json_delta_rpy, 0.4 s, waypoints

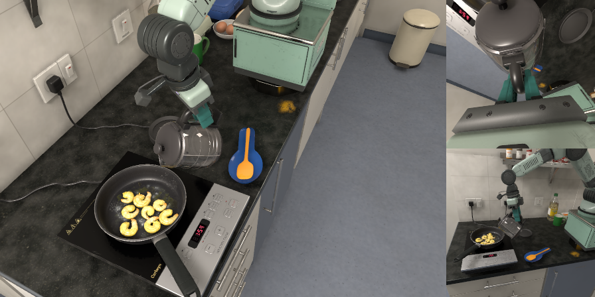R 515 -4 1163, -23 13 -96, -49 -87 0, 20. Camera 1011 296 1713, -59 -30 -75, -44 90 -1

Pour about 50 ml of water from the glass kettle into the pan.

{"arm": {"position": {"x": 2.0, "y": -1.2, "z": 3.5}, "rotation": {"roll": 0.2, "pitch": 0.7, "yaw": 0.0}, "grip": 0.00}}
